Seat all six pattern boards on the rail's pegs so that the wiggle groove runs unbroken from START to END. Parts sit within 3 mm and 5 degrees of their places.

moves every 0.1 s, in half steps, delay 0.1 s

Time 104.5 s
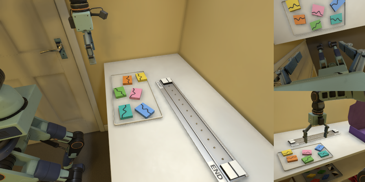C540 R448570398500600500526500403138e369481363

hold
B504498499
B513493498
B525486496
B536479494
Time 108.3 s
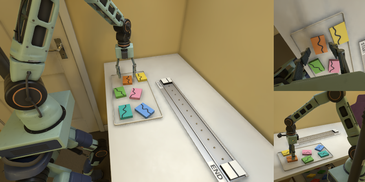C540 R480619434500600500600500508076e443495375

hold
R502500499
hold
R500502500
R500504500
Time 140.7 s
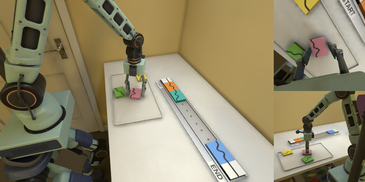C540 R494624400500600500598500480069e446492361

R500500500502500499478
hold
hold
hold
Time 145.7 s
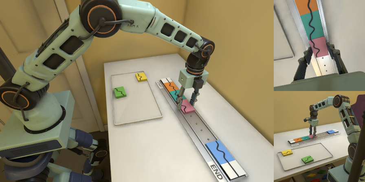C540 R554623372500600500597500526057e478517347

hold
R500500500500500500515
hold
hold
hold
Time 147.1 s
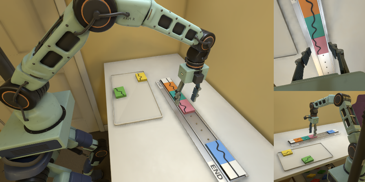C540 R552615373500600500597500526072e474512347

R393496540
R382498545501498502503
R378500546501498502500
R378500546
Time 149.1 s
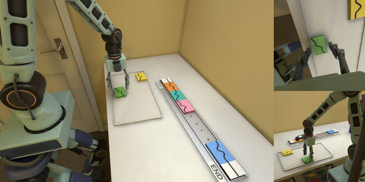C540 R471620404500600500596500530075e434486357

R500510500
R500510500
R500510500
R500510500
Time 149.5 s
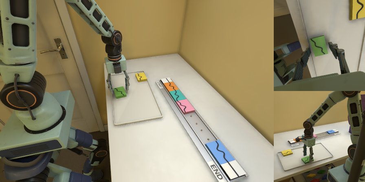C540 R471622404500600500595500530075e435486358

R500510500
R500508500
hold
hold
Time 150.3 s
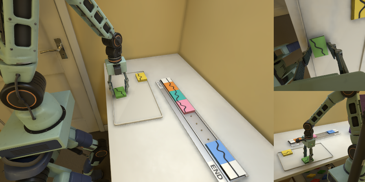C540 R471624404500600500595500530060e437487358

hold
hold
hold
hold
R500488500
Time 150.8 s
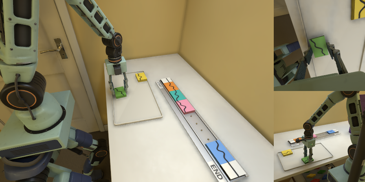C540 R471624404500600500595500530057e437487358

R500474500
R501460497
R507454495
R529462485
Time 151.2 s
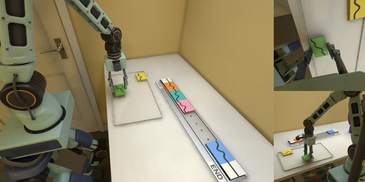C540 R471617404500600500595500530057e433485356

R554478469
R583492454500502500500
R600498443
R609500437
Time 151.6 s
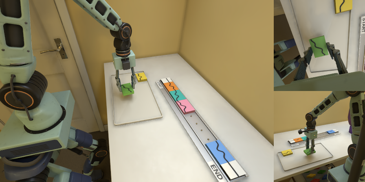C540 R488613394499600500596500529057e436486352

R611500437
R611500437499502498500
R611500437
R613500436499502498500
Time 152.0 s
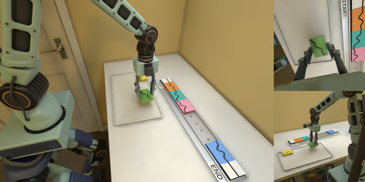C540 R512613380499600500596501528057e449491348

R611500437
R611500437499502498500
R613500436
R611500437501502497500
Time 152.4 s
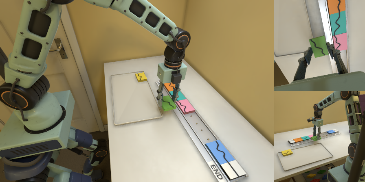C540 R533613367499600500596501527057e460498344

R605500439
R591500446499502496500
R572502460
R545510477
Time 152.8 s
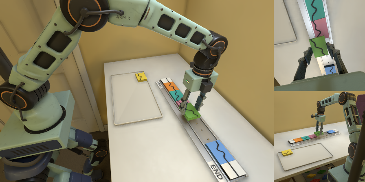C540 R556613354499600500596500526057e475513339

R524516489
R509514496
R502510499
hold
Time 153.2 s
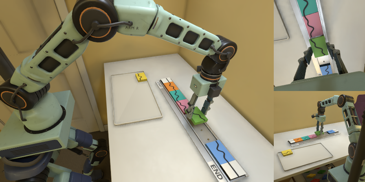C540 R559616352500600500596500526057e477516339

hold
hold
R498502501
R496506501
R496508501500502500500
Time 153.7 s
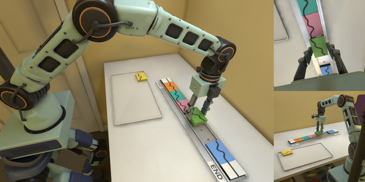C540 R559617352500600500596500526057e477516339

R500510500
R501510502
R501510502
R499510503
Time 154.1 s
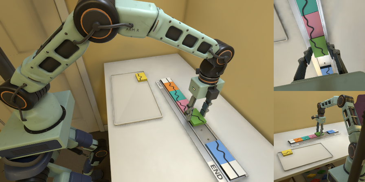C540 R559619352500600500597500525057e478517339

R500512500
R500512500
R500510500
R500514500
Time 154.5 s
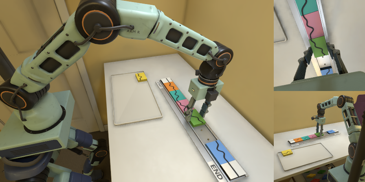C540 R559621352500600500597500525057e479518339

R500516500
hold
hold
R500504500
R500496500
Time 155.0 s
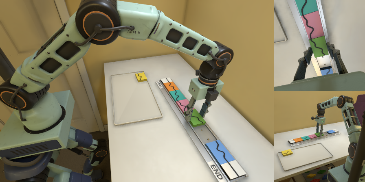C540 R559621353500600500597500525057e479518339

R500494500
hold
R500496500
hold
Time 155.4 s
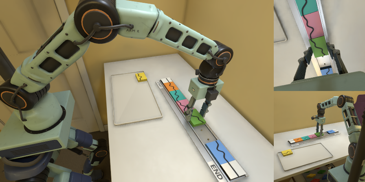C540 R559620353501600500597499525057e478517339

hold
hold
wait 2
R500502500500498500500
R500508500
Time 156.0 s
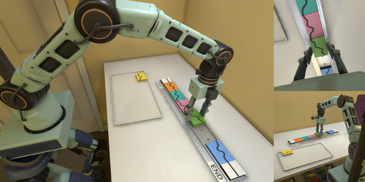C540 R559620353500600500597500526057e478517339

R500512500
R500512500
R500510500
R500506500
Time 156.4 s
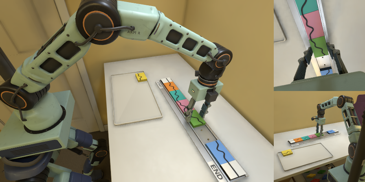C540 R559622353500600500596500526057e479518339

R500504500
hold
hold
R500504500500500500515
hold
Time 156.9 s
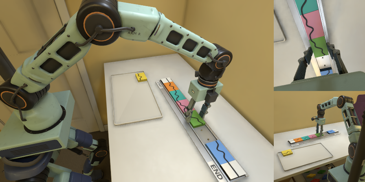C540 R559622352500600500596500526057e479518339

hold
hold
R500496500
R500484500
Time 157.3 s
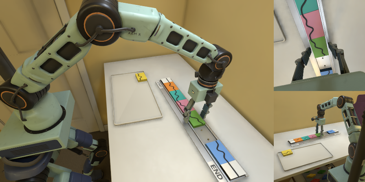C540 R559623353500600500596500526072e479519339

R498472501
R496462506
R489460517
R473472542
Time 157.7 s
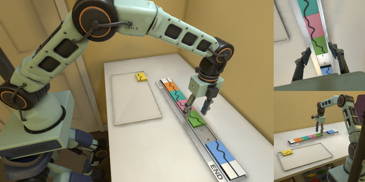C540 R558615354501600500596499526072e476515339

R453488569
R439496594
R431498605501500502503
R428500609
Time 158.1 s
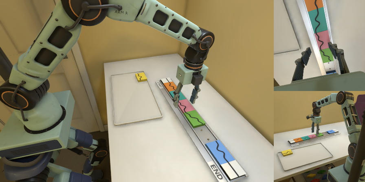C540 R546614373500600500596500526072e470507347

R428500609501502502500
R426498609
R426498609
R428500609
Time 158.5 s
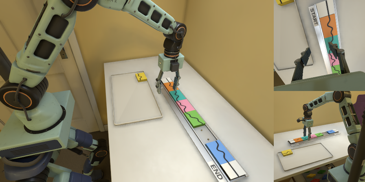C540 R530613397500600500597500525075e463503357

R426500609
R426500609
R428500609500502500500
R429504606
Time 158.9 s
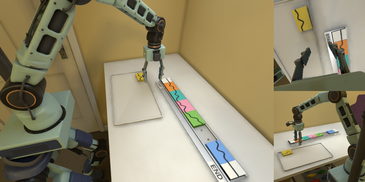C540 R516613418500600500597500525075e459502365

R433510600
R448522577
R463530555
R482524530
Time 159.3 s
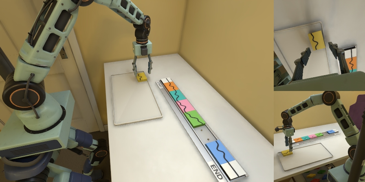C540 R503618439500600500597500524075e456505378

R493514511
R499506503
hold
hold
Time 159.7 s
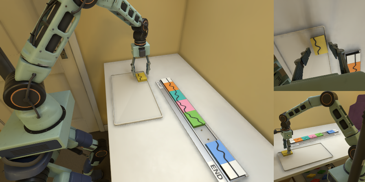C540 R502620441500600500597500524075e457506379

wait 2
R500504500
R500508500
R502512499
R502510499
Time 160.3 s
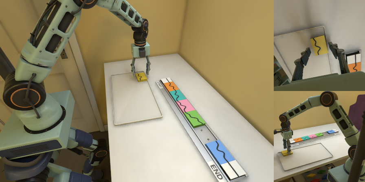C540 R502621441500600500597500524075e457506379

R500510500
R500510500
R500512500
R500510500
